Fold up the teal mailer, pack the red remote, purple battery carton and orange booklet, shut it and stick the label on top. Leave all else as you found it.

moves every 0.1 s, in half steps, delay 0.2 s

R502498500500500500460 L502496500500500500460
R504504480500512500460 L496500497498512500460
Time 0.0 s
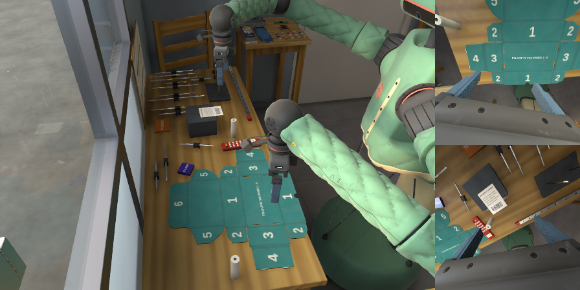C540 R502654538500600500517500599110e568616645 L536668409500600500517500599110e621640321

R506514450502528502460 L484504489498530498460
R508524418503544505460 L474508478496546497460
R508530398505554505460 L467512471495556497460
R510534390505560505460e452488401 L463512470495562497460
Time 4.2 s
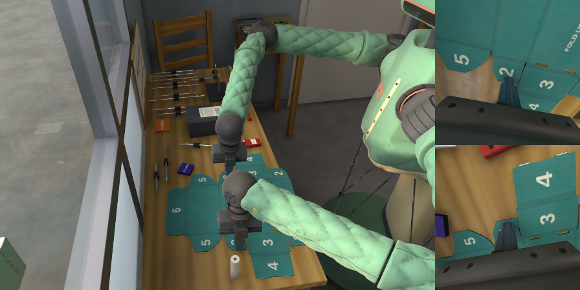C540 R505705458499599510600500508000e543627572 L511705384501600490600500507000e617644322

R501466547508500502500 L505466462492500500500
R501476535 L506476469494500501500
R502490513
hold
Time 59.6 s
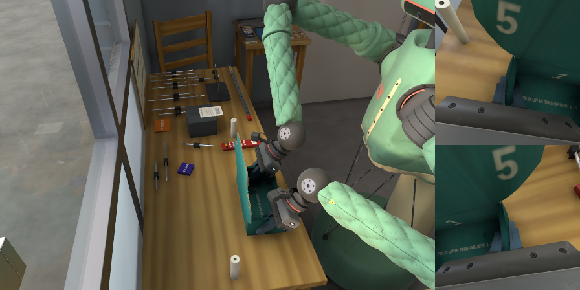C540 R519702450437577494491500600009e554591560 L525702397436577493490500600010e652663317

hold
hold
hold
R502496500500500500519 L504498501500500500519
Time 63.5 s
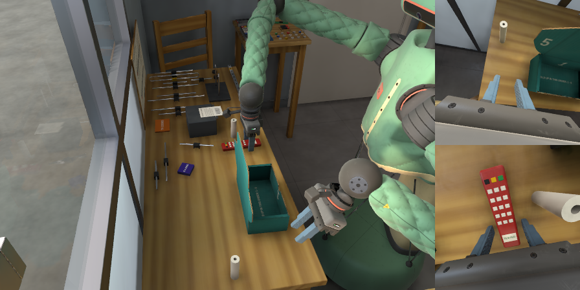C540 R525705498500600500482500598058e555607614 L546679378447584496492500600033e676677320

hold
hold
hold
R502496502500500500494
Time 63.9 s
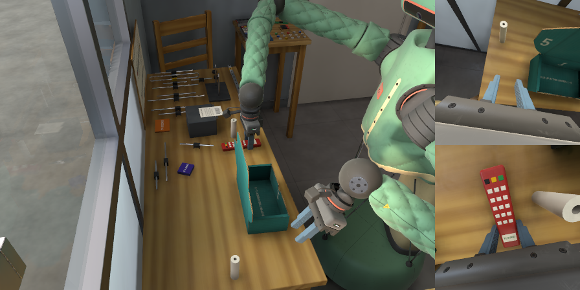C540 R525706498500600500482500598037e555607613 L546679378447584496492500600033e676677320

hold
hold
R502498500
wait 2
R502466502e503484495
R502432500e511468498
R505404495e515458499
R509396485500504500500e514454491
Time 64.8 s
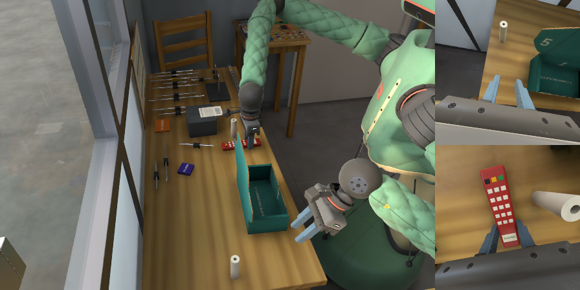C540 R525701498500600500482500598037e557603614 L545679378447584496492500600033e676677320

R517418456500526500500e504454458
R525450423500552500500e493458421
R530480400500564500500e486468395
R531492386500570502500e487470381
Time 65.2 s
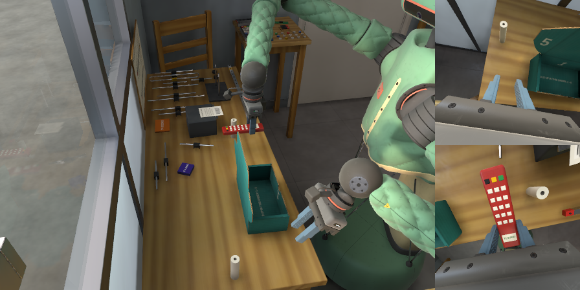C540 R528683491500600500496500600037e559592606 L546679378447584495491500600033e677676320

R529498383500572502500e490474374
R525496383498572502500e495478371
R517496381498574502500e500484365
R509496382498572502500e506490365
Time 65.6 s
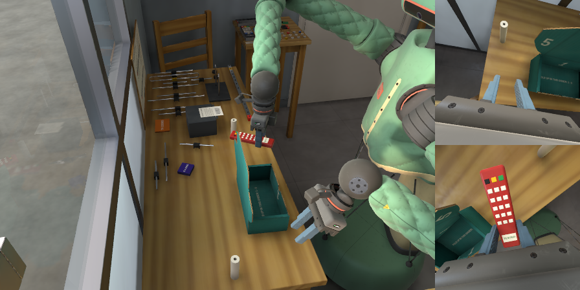C540 R534682466500600501548499588037e558584580 L546679378447584496491500600033e676676320

R508496379498572500500e511494362
R507496383498570500500
R506496397500562502500
R505498413500552502500
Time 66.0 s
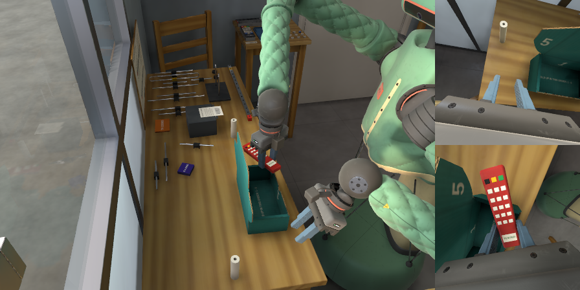C540 R536681436501600500589499545037e561581552 L546679378447584496491500600033e676676320

R503498433498540502500e504526427
R503496452498530502500e493538452
R503496474500518502500e490534469
Re493520482
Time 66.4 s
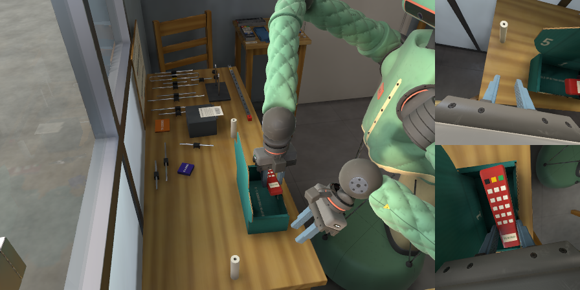C540 R536682421500600500599500516037e563584537 L546679378447584496492500600033e675676320

hold
hold
R502496500
hold
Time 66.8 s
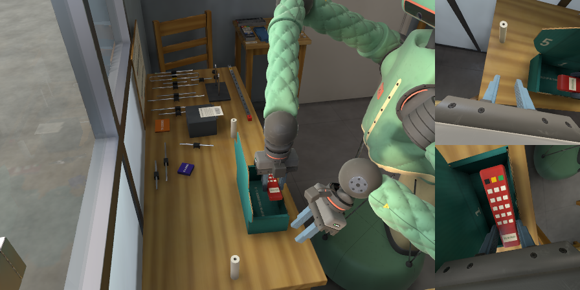C540 R536682419499600500599501511037e562585536 L546679378447584495492500600033e676676320

R500510502
R496532501
R492552500e469568490
R492564498e465580491
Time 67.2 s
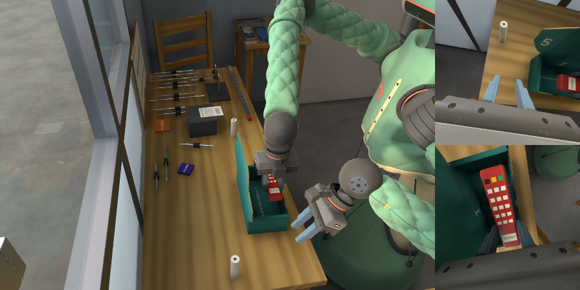C540 R536684419499600500599501511037e561587536 L546679378447584496492500600033e676676320

R494564501e476564485
R500556500e488544479
R504542501e492534480
R504532503e493530484
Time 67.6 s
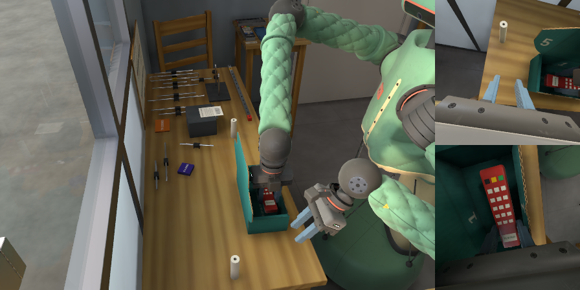C540 R534699418500600500599500511037e556599535 L545679378447584496492500600033e676676320

R501520504500500500510e496522487
R502508502500500500507
hold
hold
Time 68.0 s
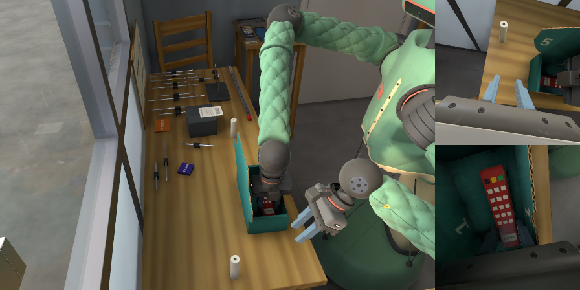C540 R534705418500600500599500511037e556601534 L546679378447584496492500600033e676676320

hold
hold
hold
hold
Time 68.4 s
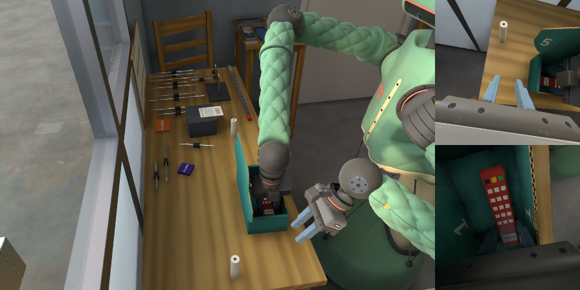C540 R534705418500600500599500511044e556601534 L546679378447584496492500600033e676676320

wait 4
R502462502
R502424502
R501394504
R504388511500498500522
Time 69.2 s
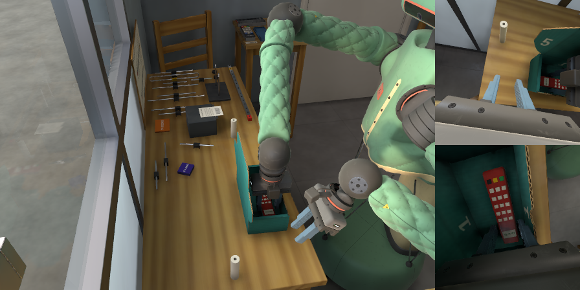C540 R534697418499600500599501511044e557597536 L546679378447584496492500600033e676676320

R507416548502490500500e506464540
R506452591504480501500e501466569
R507476618506474501500
R509490628507472504500
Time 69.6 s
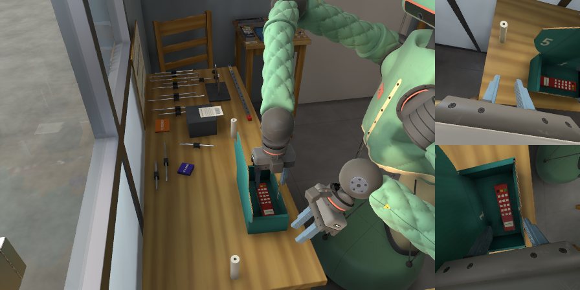C540 R535679432498600502598501522066e559587547 L546679378447584496492500600033e676676320

R510498626507472504500
R510498624510472502500e501490590
R510498624510472502500e507488589
R508500624508472502500e510492594
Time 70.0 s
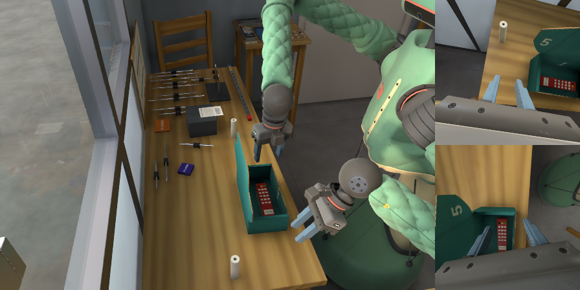C540 R536678456495600506592502540066e559581571 L546679378447584496492500600033e676676320

R503500627508470502500
R491498617509468504500
R450498578509464506500
R408498533509462508500e487524506
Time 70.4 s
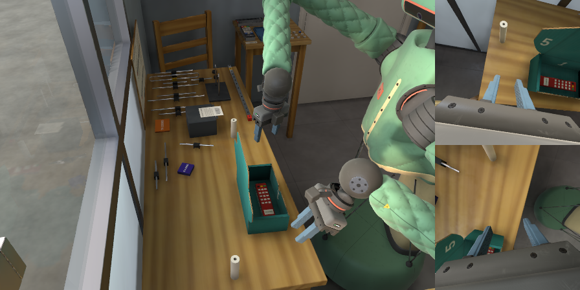C540 R536678482491599510580501560066e563579593 L546679378447584496492500600033e676677320

R388498488509466508500e476528465
R385496463507470507500e469536443
R383496452505472507500e468542435
R385496453503472507500e469544433
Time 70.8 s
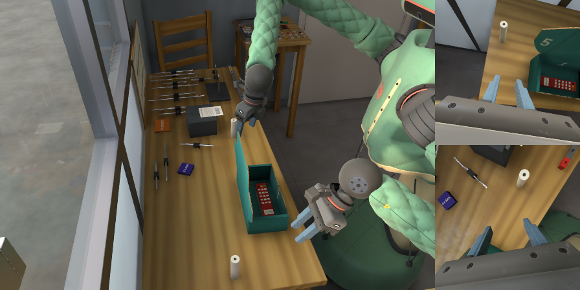C540 R510678481482598512560501580066e559585591 L546679377447584496491500600033e676676320

R385496453502472509500e471544429
R383496452504472509500
R389498454504472509500
R395504455502472509500
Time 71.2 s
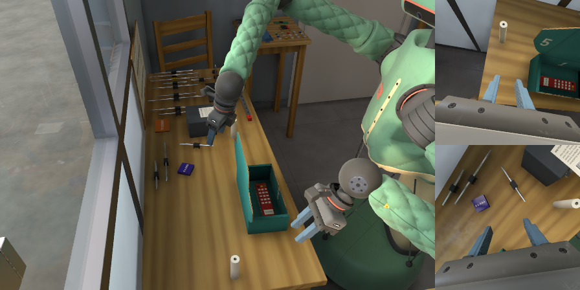C540 R488678473476597511544500590066e554593578 L546679378447584495492500600033e676676320

R419524466503480507500
R447544477501488504500
R476550487499494504500
R495544495
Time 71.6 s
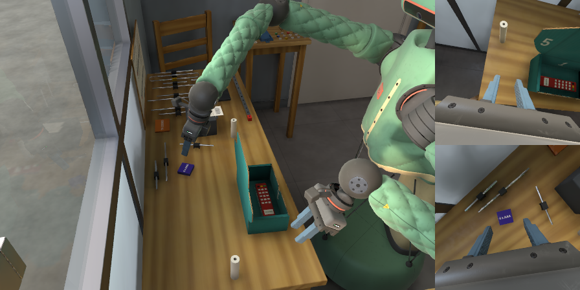C540 R469684465472595509529499596066e549603567 L546679378447584496492500600033e676676320

R502526498
hold
hold
hold
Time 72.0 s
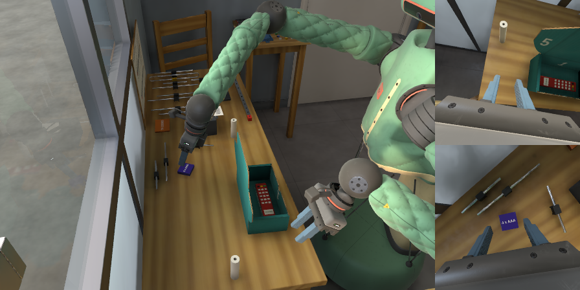C540 R469690464470595509529500596066e548607566 L546679378447584496492500600033e676676320

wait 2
R504520503500500500503
R503542505
R503550505e491534484
R502544502e493530482
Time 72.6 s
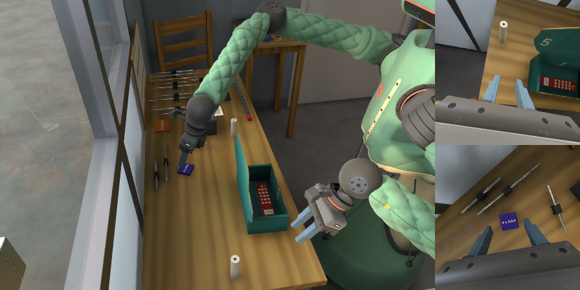C540 R469695465471595509529500596068e547610566 L546679378447584496492500600033e676676320

R504536503
R504526503
R502512502
hold
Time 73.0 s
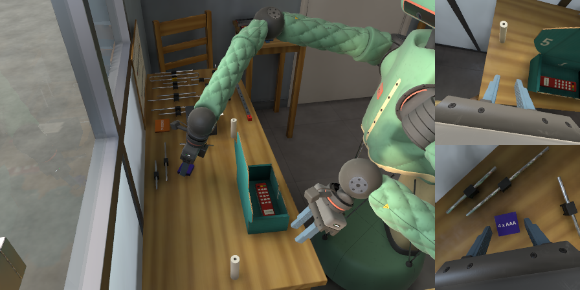C540 R469704465471595509529500596069e546613565 L546679378447584496492500600033e676677320

hold
R502498500500500500475
R502496500
hold
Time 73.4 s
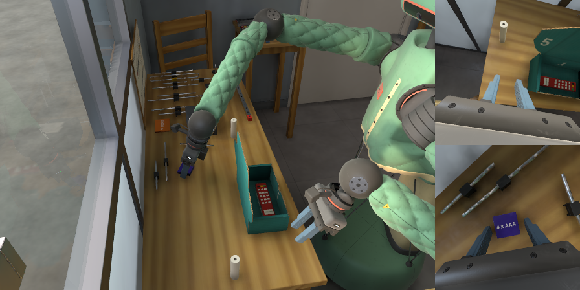C540 R469705465471595509529500596069e546614565 L546679378447584496492500600033e676677320

hold
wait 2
R504498503500500502496
hold
R502496502
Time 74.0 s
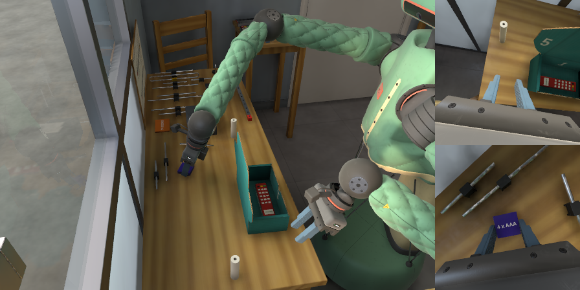C540 R469705465470595509529500596048e546614565 L546679378447584496492500600033e676677320

hold
hold
R502466500
R504434501
R507406504
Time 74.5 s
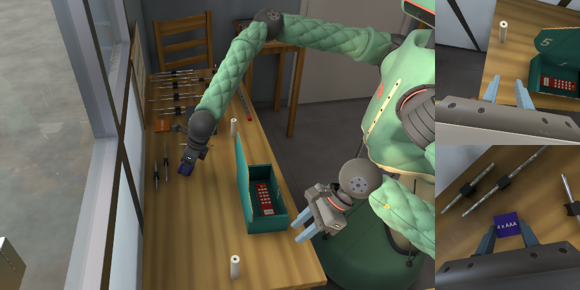C540 R469703465470595509529500596048e547612565 L546679378447584496492500600033e676677320

R517394507
R549412518500496500500e517448526
R586446529500490498500e519448549
R607474537500488498500
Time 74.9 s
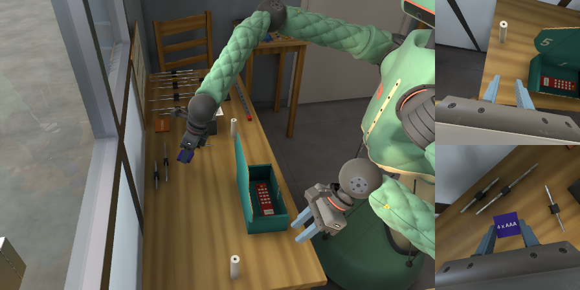C540 R471685466470595509528500596048e550601570 L546679378447584496492500600033e676677320

R614492541500488500500
R617500539500488500500
R617500535500488498500
R617500525500486498500e517476536
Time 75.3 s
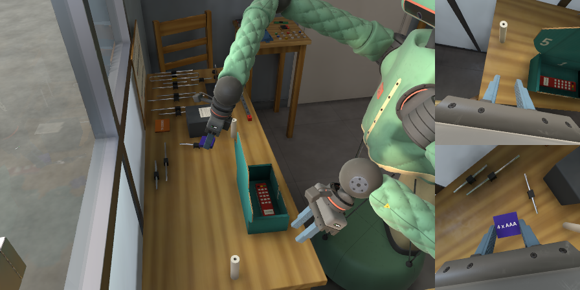C540 R498680475468595505518500598048e555590586 L546679378447584496492500600033e676676320

R617500507500484498500e515478517
R589500461500484498500e500492469
R554500413500484498500e485508422
R527502383500486498500e478520394
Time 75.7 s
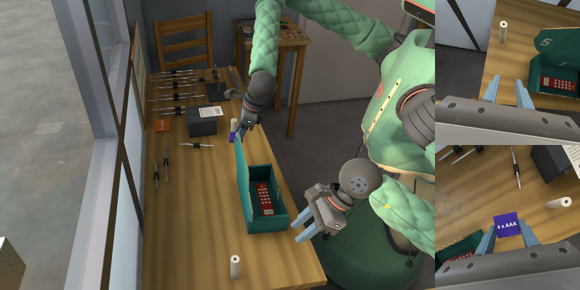C540 R519680476468595503509500600048e559585590 L546679378447584495492500600033e676677320

R512502378500488500500e481526390
R507498381498488502500e485528391
R506494385498488502500e488528394
R505496401500488502500e492528405
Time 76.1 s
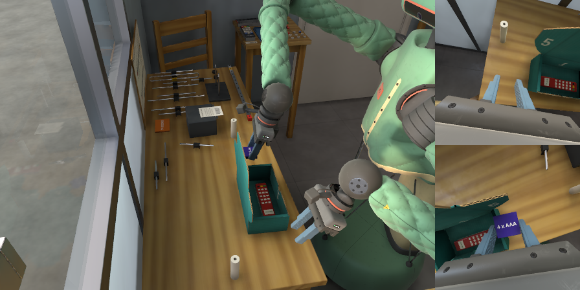C540 R524681448469595500497500600048e556588568 L545679378447585496492500600033e676677320

R504498417500490502500e496528418
R503498431498492500500e499526431
R502496449e500522447
R503496474500498502500
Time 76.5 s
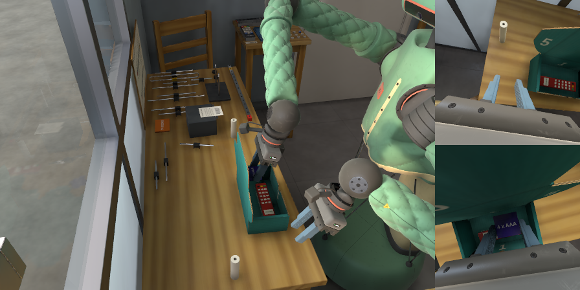C540 R524681429470595497490500599048e555592551 L546679378447584496492500600033e676676320

R501496494500498502500
hold
hold
R500520502
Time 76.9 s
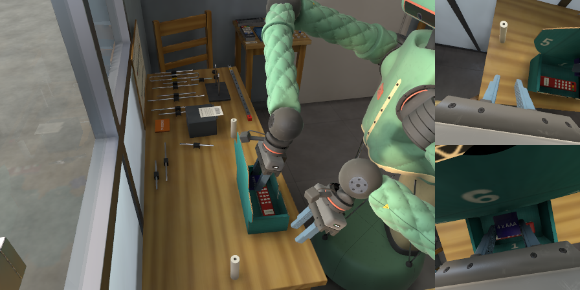C540 R524681425469595496489500599048e556593548 L546679378447584496492500600033e676676320

R494546501
R492560500
R494564501
R499560504
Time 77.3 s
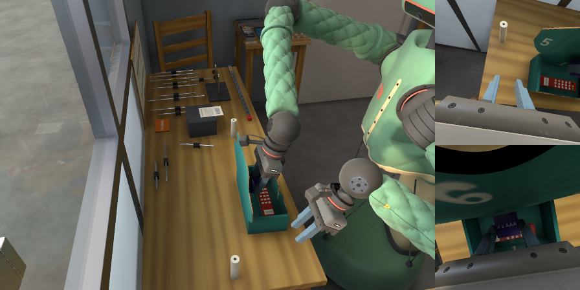C540 R523690425469595497489500599048e554598546 L546679378447584496491500600033e676676320

R502550502
R504538501
R504528501500500500514
R502514502
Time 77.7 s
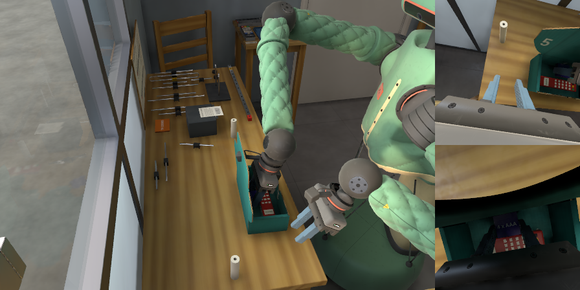C540 R522701425469595496489500599048e552604545 L546679378447584496492500600033e676676320

hold
R502496502
hold
hold
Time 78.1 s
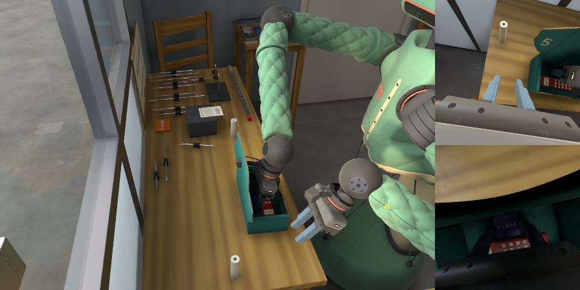C540 R522704425469595497489500599062e551605544 L546679378447584496492500600033e676676320

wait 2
R512462502
R524428505e512464500
R533404507
R534396515500500500533
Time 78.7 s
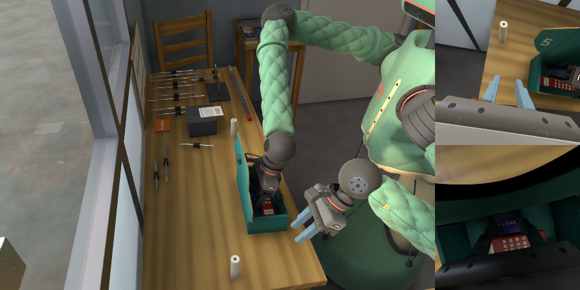C540 R524697425469595496489500599062e553600546 L546679378447584496492500600033e676676320

R517416550
R495450589501500496500
R478478610
R472490619501500496500e495500599
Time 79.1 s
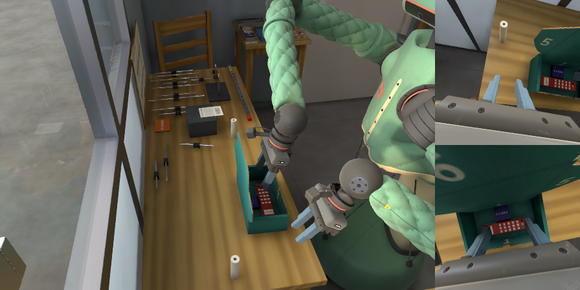C540 R528680435470595497488500599093e555590558 L546679378446584496492500600033e676676320

R473496617501500494500e499502598
R473496615
R471496615501500496500
R463496613501500496500
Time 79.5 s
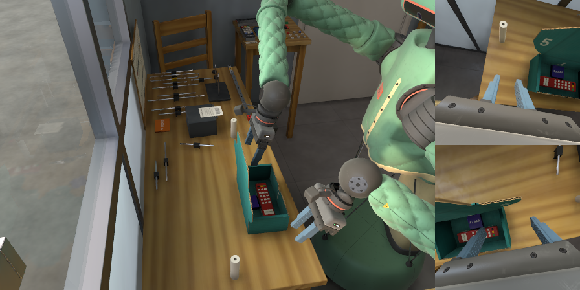C540 R521679461473596497488500599095e556589583 L546679378447584496492500600033e676676320

R448498606501500494500e506520581
R434498595
R419496582501500496500
R408496574501500496500
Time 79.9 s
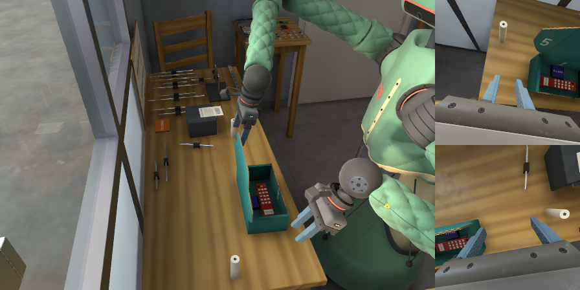C540 R510679484476597497488500599095e558592603 L546679378447584496492500600033e676677320

R400496570501500496500e492534521
R401496566501500496500e490530510
R402494564
R401494566500500498500
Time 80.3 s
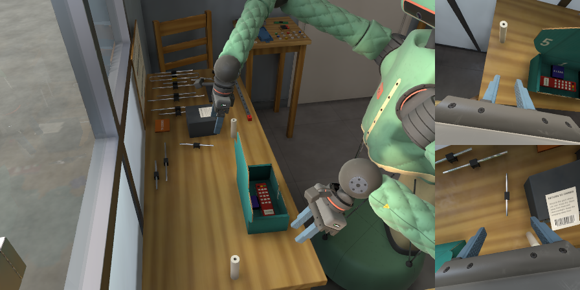C540 R485679501480598497488500599095e557599611 L546679378447584496492500600033e676677320

R403496566501500496500
R404496565
R402496564502500498500e482534478
R401496566503500496500e480534467
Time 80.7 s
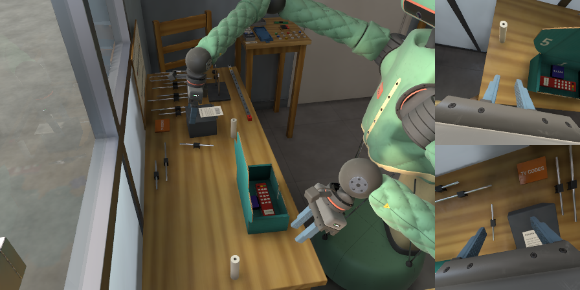C540 R466679514483598497488501599095e555607613 L546679378447584495492500600033e676676320

R404496563e477538463
R411504560500500498500e476542458
R432524546
R455546530500500500500
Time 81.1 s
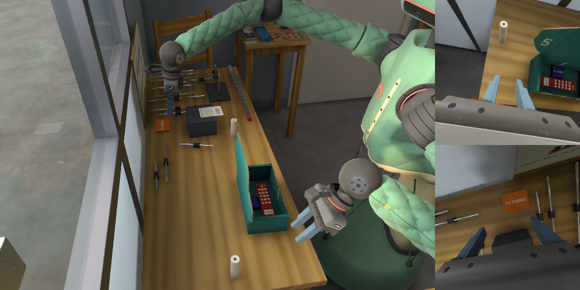C540 R445679528486599498487500599095e552613608 L546679378447584495492500600033e676677320

R478550516
R497544505
R504522499
hold
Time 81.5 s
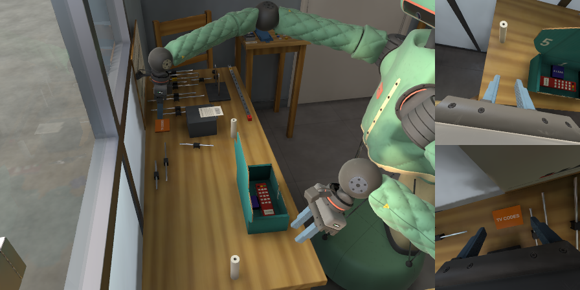C540 R438690532486599498487500599095e549621606 L546679378447584496492500600033e677677320

hold
hold
R502522502500500500505
R502544502
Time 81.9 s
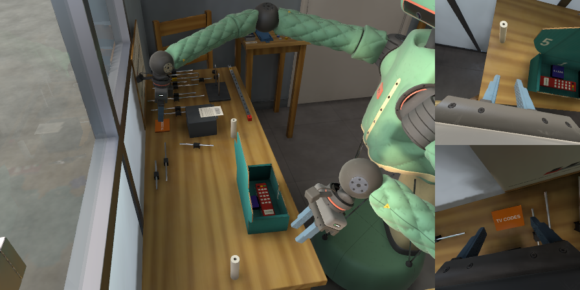C540 R438691531486599498487500599095e549621606 L546679378447584496492500600033e677677320

R502552502
R502544502
R504536501
R502526500
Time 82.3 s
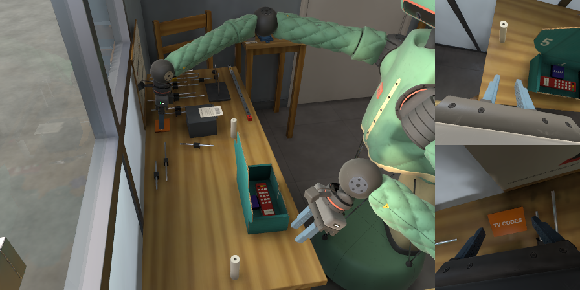C540 R438703532486599498487500599100e548627606 L546679378447584496492500600033e676677320

R502512500
R502502502
hold
R502496502500500500481
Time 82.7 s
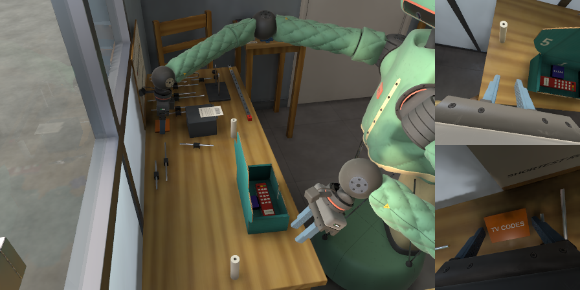C540 R438706532486599498487500599100e548629606 L546679378447584496492500600033e677677320

hold
hold
hold
hold
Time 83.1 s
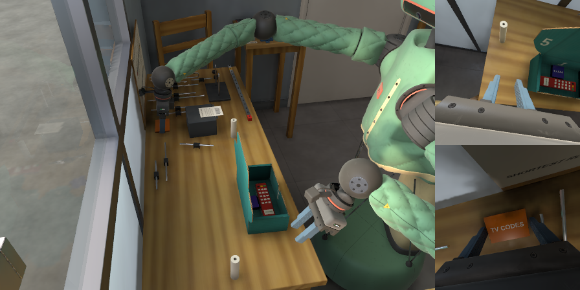C540 R438705532486599498487500599084e548629606 L546679378447584496492500600033e677677320

hold
R504498501500500500495
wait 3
R502468500
R502436500e501474484
R502406502
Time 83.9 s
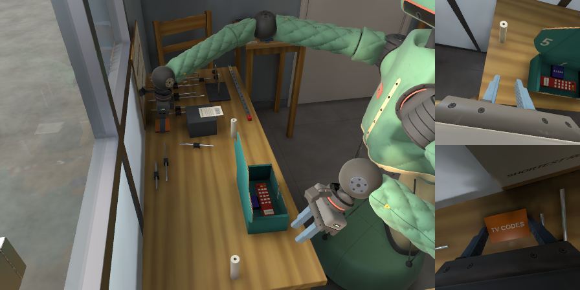C540 R438704531486599498487500599084e548628606 L546679378447584496492500600033e677677320

R508392500
R527398487
R549414471
R574448456
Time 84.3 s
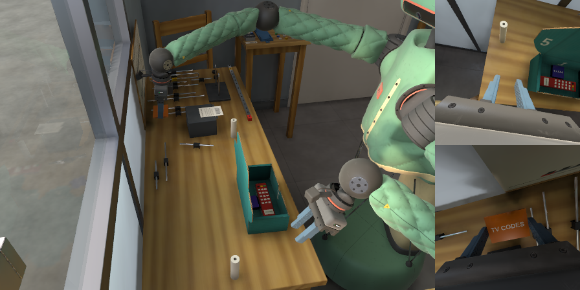C540 R440683530486599498487500599084e550617606 L546679378447584496492500600033e677677320

R592482445e511470508
R602498437e509472504
R603500435e507478497
R603504435e504484493
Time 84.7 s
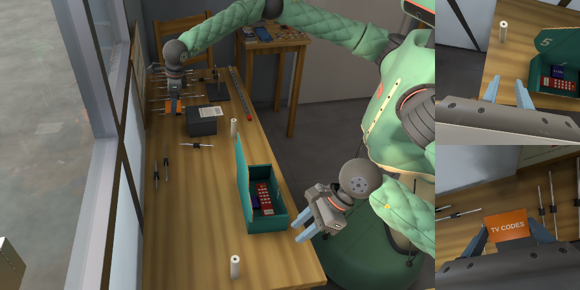C540 R459676518486599498487500599084e554607610 L546679378447584496492500600033e677676320

R600500436e502484488
R605500435e501484484
R602500437e500484480
R600500436e497484473
